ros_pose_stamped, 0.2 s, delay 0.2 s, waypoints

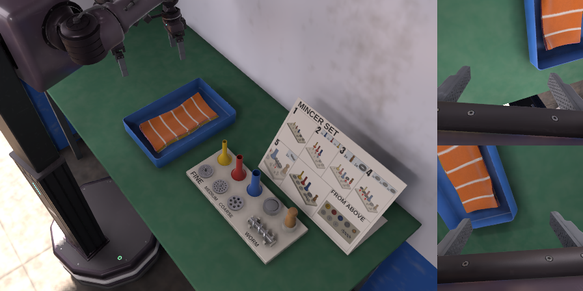R 503 -85 200, -11 -22 -97, 44 86 -25, 110. L 310 13 200, -11 -22 -97, -45 -86 24, 110. Base. Camera -344 -1015 1267, 45 39 -80, 64 -76 -1
right_pose: {position: {x: 0.5030, y: -0.0853, z: 0.1997}, orientation: {x: -0.233, y: -0.964, z: 0.123, w: 0.029}}
right_gripper: {position: 0.1100}
left_pose: {position: {x: 0.3099, y: 0.0134, z: 0.2001}, orientation: {x: 0.964, y: -0.234, z: -0.026, w: 0.120}}
left_gripper: {position: 0.1099}
base: {forward: 0.0000, left: 0.0000, turn_left: 0.000}

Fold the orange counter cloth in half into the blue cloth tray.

right_pose: {position: {x: 0.5029, y: -0.0837, z: 0.2017}, orientation: {x: -0.234, y: -0.964, z: 0.124, w: 0.030}}
left_pose: {position: {x: 0.3107, y: 0.0157, z: 0.2020}, orientation: {x: 0.965, y: -0.233, z: -0.027, w: 0.119}}
base: {forward: 0.0001, left: 0.0005, turn_left: 0.001}
